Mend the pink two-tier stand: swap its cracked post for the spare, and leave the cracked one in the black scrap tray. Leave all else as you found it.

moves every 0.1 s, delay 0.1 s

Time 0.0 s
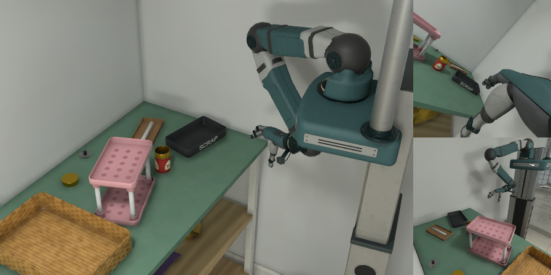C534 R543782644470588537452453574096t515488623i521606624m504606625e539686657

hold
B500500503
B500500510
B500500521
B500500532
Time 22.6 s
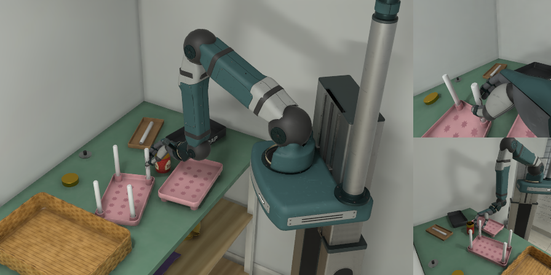C534 R447795647423564496495500600027t515526624i521568625m504568626e492675619

R500500500
Rt500505500i500496500m500494499
Rt500506500
Rt500506500m500494500
Rt500505500i500496500m500496500
Rt500504500i500496500m500496500
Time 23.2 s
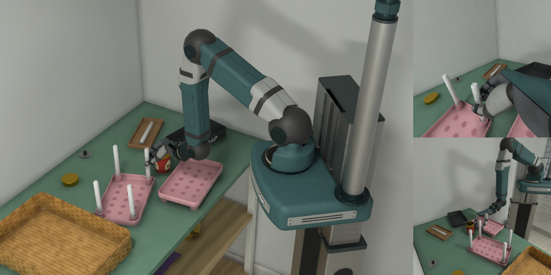C534 R447795647423564496495500600017t515532625i521564625m504562625e492675619

Rt500505500i500496500m500495500
Rt500500499i500496500m499500500
Rt500502499i500499500m500499499
Rt500508498i500497499m500498499
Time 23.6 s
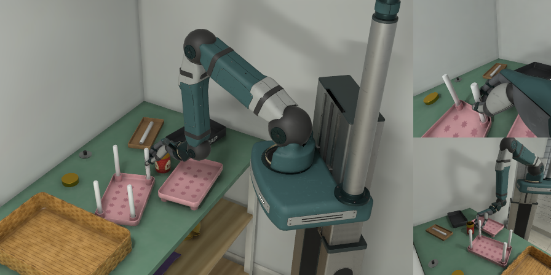C534 R447795647423564496495500600012t515533625i521560626m504560626e492675619

Rt501514496i500494498m500495498
Rt502517495i500491497m500494498
hold
Ri499490497
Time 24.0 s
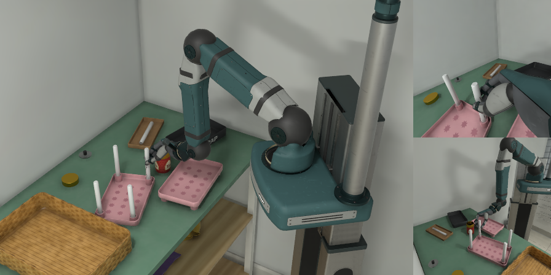C534 R447795647423564496495500600009t515536624i521560625m504560625e492675619

Rt501515495m501494497
hold
R500498500
R500490500
R500481500
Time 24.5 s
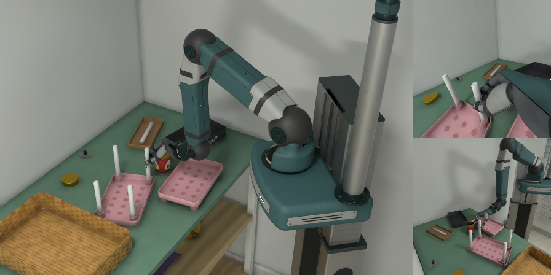C534 R447793647423564496495500600009t515535624i521560625m504559625e492674619

R500476499
R500473500
R500464501504498498500
R500458503510495496500
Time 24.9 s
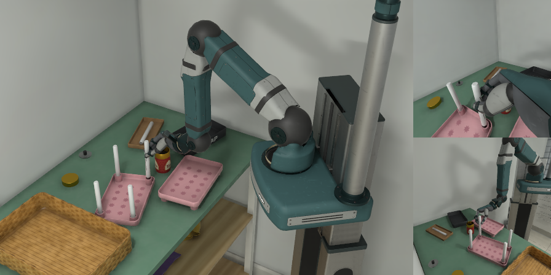C534 R447784647424564496495499600009t515535624i521560625m504559625e497663615

R501466505518491494500
R501479506525489491500
R501488508528488489500
R502491510529489489500
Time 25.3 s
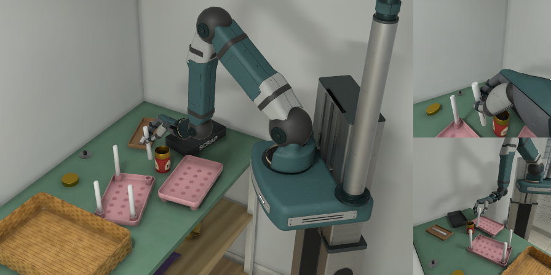C534 R448772650431572506480473594009t515535624i521560625m504559625e501656612

R505494513529491488500
R508497517529493486500
R512503523529495483500
R517509530528497481500
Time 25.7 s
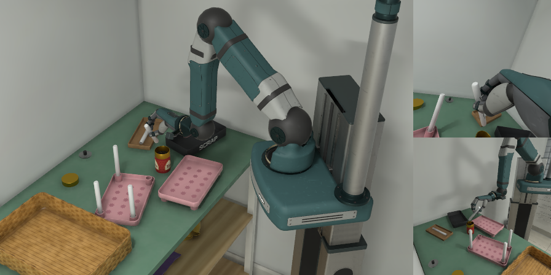C534 R451770657444577530461443573009t515535624i521560625m504559625e502659616

R522517539524499478500
R526523546521501475500
R527528549515501473500
R528530550510500471500
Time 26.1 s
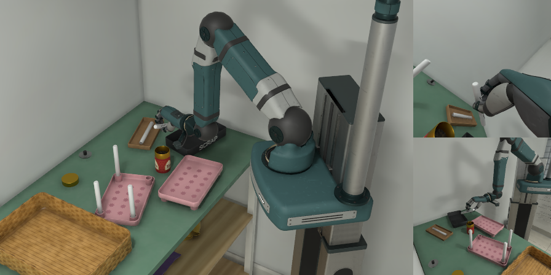C534 R461777675469577555440439552009t515535624i521560625m504559625e505667625

R528532550504499469500
R528533550500498468500
R527533549497496469500
R526533547495495471500
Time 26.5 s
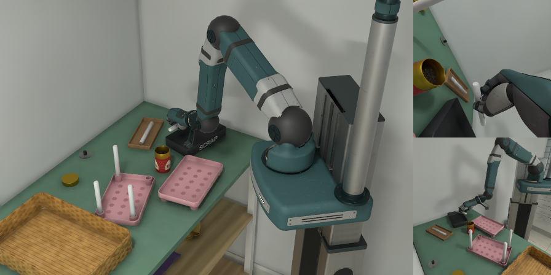C534 R475793698507581559416473547009t515535624i521560625m504559625e511672633

R522527539494495476500
R517520529495495483500
R510511517497497490500
R505505507
